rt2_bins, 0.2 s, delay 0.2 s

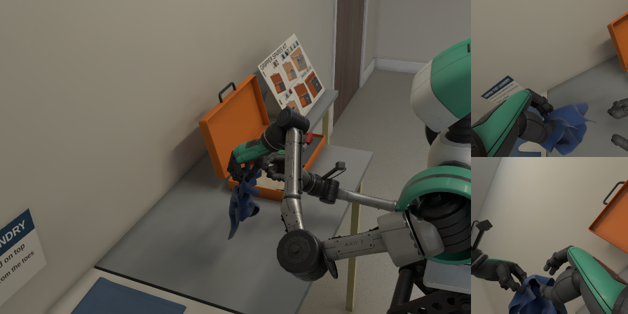R 521 -59 1027, 33 89 31, 77 -45 45, 25, tips 15 26 125, 24 67 126, 6 67 126, -10 40 66, -21 39 59. L 547 55 1067, 13 3 -99, -96 -24 -14, 1, tips 15 -41 122, 23 -58 124, 6 -57 123, -10 -43 56, -22 -42 51. Base. Camera 30 1117 1838, 39 -76 -51, -91 -42 -6

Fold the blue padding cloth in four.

0 131 137 130 128 128 128 188 128 128 128 128 128 128 128 128 128 128 128 128 128 128 128 128 128 128 128 128 128 255 128 128 128 128 128 128 128 128 128 128 128 128 128 128 128 128 128 128
